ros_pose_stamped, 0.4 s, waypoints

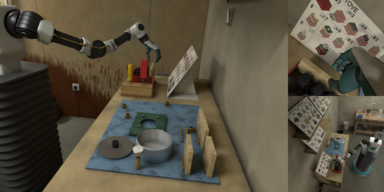R 560 -613 185, 1 2 -100, 27 -96 -1, 25, tips 15 27 125, 21 67 126, 4 67 125, -13 68 122, -28 69 109. Base. Camera -727 -981 505, 87 29 -40, 32 -95 3
pose: {position: {x: 0.5602, y: -0.6131, z: 0.1852}, orientation: {x: -0.990, y: -0.138, z: -0.006, w: 0.008}}
gripper: {position: 0.0254}
thumb: {thumb_x: 0.0150, thumb_y: 0.0266, thumb_z: 0.1245}
index: {index_x: 0.0210, index_y: 0.0671, index_z: 0.1257}
middle: {middle_x: 0.0043, middle_y: 0.0670, middle_z: 0.1251}
ring: {ring_x: -0.0128, ring_y: 0.0677, ring_z: 0.1215}
little: {little_x: -0.0277, little_y: 0.0691, little_z: 0.1095}
base: {forward: 0.0000, left: 0.0000, turn_left: 0.000}

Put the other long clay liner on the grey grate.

pose: {position: {x: 0.5599, y: -0.6136, z: 0.1849}, orientation: {x: -0.990, y: -0.138, z: -0.006, w: 0.008}}
gripper: {position: 0.0251}
thumb: {thumb_x: 0.0150, thumb_y: 0.0265, thumb_z: 0.1244}
index: {index_x: 0.0210, index_y: 0.0674, index_z: 0.1258}
middle: {middle_x: 0.0044, middle_y: 0.0672, middle_z: 0.1251}
ring: {ring_x: -0.0128, ring_y: 0.0678, ring_z: 0.1215}
little: {little_x: -0.0277, little_y: 0.0693, little_z: 0.1095}
base: {forward: -0.0164, left: -0.0244, turn_left: -0.039}
